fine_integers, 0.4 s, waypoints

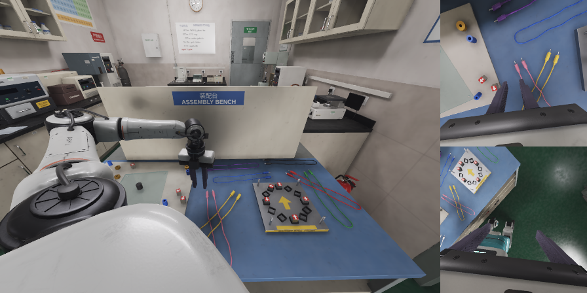R 335 -163 525, 0 0 -100, 0 -100 0, 128. L 317 482 102, 1 -1 -100, 70 -71 1, 33. Base. Head 54 32. Camera 123 72 571, 50 68 -53, 81 -59 0
33470,-16324,52457,-31406,0,20,12800,31702,48169,10210,29015,11846,52,3302,0,0,0,9379,5579

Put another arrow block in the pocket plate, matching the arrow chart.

33484,-16341,52450,-31415,-1,-1,12800,24619,51735,7544,28566,13035,-98,3302,10,-3,-1,9372,5581
